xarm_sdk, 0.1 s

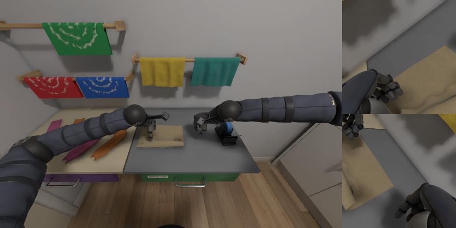R 531 -140 885, 0 0 -100, 91 42 0, 9, tips 15 29 125, 15 63 126, 7 44 74, -10 40 66, -22 39 59. L 534 95 871, -3 -6 -100, -100 0 3, 50, tips 15 -15 124, 21 -80 126, 4 -80 125, -13 -81 122, -28 -83 110. Base. Head 0 39. Camera 136 0 1315, 78 0 -63, 0 -100 0
right.set_servo_cartesian([530.5, -139.7, 885.1, 180.0, -0.2, 114.9])
right.set_gripper_position(81)
right.move_thumb(14.6, 29.4, 124.8)
right.move_index(15.3, 63.4, 125.7)
right.move_middle(6.5, 43.8, 73.9)
right.move_ring(-9.7, 40.1, 65.8)
right.move_little(-21.6, 39.3, 59.4)
left.set_servo_cartesian([533.7, 95.5, 871.2, 178.2, -3.4, -90.0])
left.set_gripper_position(443)
left.move_thumb(15.0, -14.7, 124.5)
left.move_index(21.2, -79.8, 125.5)
left.move_middle(4.1, -79.6, 125.3)
left.move_ring(-12.6, -80.5, 121.6)
left.move_little(-27.7, -83.1, 109.6)
base.move(0.0, 0.0, 0.0)
head.move(0.0, 39.0)

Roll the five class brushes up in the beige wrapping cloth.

right.set_gripper_position(83)
right.move_thumb(14.3, 29.2, 124.6)
right.move_index(15.1, 63.7, 126.3)
right.move_middle(6.5, 43.8, 73.5)
right.move_ring(-9.8, 40.3, 65.9)
right.move_little(-21.1, 39.6, 58.9)
left.set_servo_cartesian([528.7, 87.7, 869.0, 181.2, -2.4, -90.2])
left.move_thumb(15.0, -13.7, 124.5)
left.move_index(21.2, -77.8, 125.5)
left.move_middle(4.1, -77.6, 125.3)
left.move_ring(-12.6, -78.7, 121.5)
left.move_little(-27.7, -82.1, 109.6)
base.move(-0.1, 0.0, 0.0)
